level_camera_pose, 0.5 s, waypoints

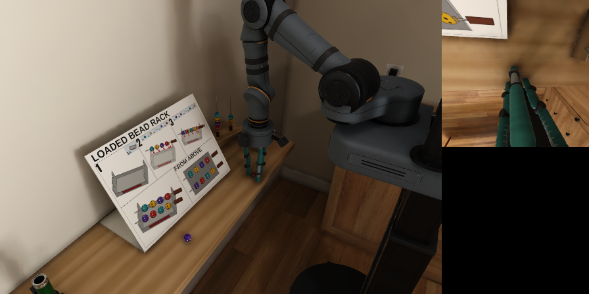R 105 707 855, 0 100 0, -18 0 98, 36. Base. Camera 724, -1 57 82, 100 2 0
R526677464500600500482500598036 B500500500

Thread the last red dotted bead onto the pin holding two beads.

R526677464500600500482500598015
